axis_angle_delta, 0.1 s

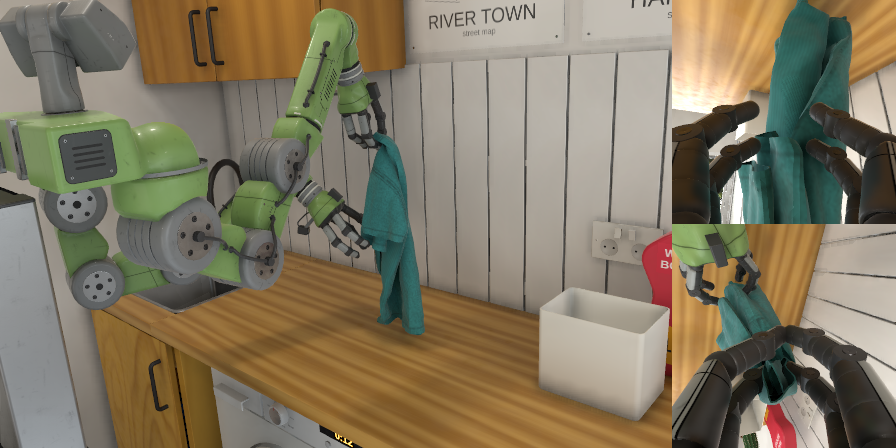R 636 -75 1382, 41 7 -91, 87 27 41, 0, tips 18 -3 147, 18 6 148, -18 5 147, -18 -11 148. L 611 -54 1154, 35 -63 -69, 88 48 0, 42, tips 18 29 146, 18 -29 146, -18 -29 146, -18 29 146. Base. Camera -300 -1005 1567, 64 72 -27, 74 -67 -8

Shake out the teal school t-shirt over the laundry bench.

right position: 0.0 0.0 0.0; thumb: 0.0 2.6 -1.6; index: 0.0 -3.7 -2.5; middle: 0.0 -3.5 -2.4; ring: 0.0 3.9 -2.5
left position: 0.0 0.0 0.2; gripper: 3.5; thumb: 0.0 -0.5 0.0; index: 0.0 0.5 0.0; middle: 0.0 0.5 0.0; ring: 0.0 -0.4 0.0
base: 0.0 0.0 0.0
